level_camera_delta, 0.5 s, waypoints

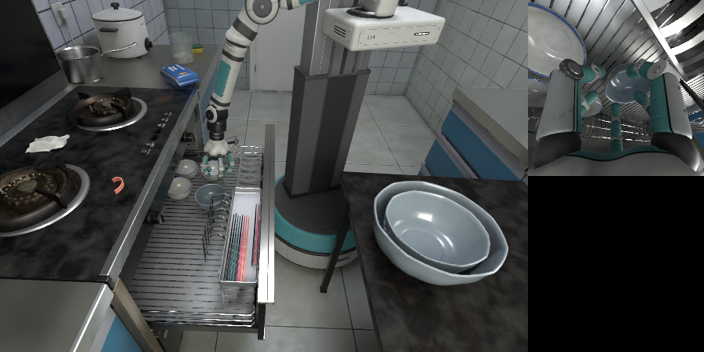R -182 785 928, -5 97 -23, -23 -24 -94, 61, tips 0 -38 147, 37 -12 146, 23 31 146, -23 31 146, -37 -12 147. Camera 906, 2 66 75, 100 -2 0

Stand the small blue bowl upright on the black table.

R500515496500500500487t500509500i495501500m496495500r504495500l508503500
